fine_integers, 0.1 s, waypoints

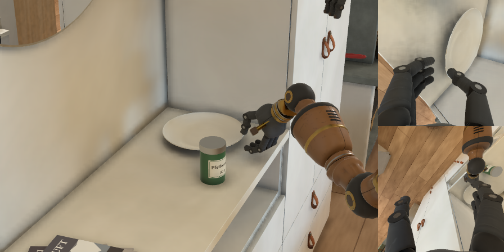R 666 33 1277, 0 0 -100, 0 100 0, 126, tips 0 -75 145, 23 74 147, 0 74 147, -23 74 147. L 783 263 897, 62 28 -73, 67 30 68, 26, tips 0 22 145, 23 -22 146, 0 -22 146, -23 -22 146. Camera -624 941 1732, 84 -30 -46, -34 -94 -2
66636,3314,127717,14,-31415,0,12610,0,-7529,14510,2303,7362,14675,0,7362,14675,-2303,7362,14675,78341,26334,89699,14172,21851,8636,2648,0,2240,14475,2303,-2178,14638,0,-2178,14638,-2303,-2179,14638

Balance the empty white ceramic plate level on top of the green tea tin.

66566,3318,127729,12,-31413,1,12610,0,-7528,14510,2303,7360,14675,0,7360,14675,-2303,7360,14675,81902,28335,87386,13597,22309,8867,1553,0,1598,14476,2303,-1637,14638,0,-1637,14638,-2303,-1638,14638
